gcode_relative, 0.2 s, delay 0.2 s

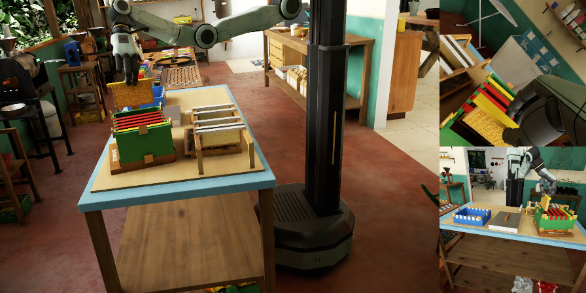R 752 339 1129, 12 2 -99, -18 98 0, 13, tips 19 41 148, 30 73 150, 8 73 150, -13 52 67. Base. Camera 557 1644 1403, -7 -91 -40, -99 12 -8

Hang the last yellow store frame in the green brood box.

G91 G1 X-0.3 Y0.0 Z-0.8 A0.0 B0.0 C0.0 S0.0
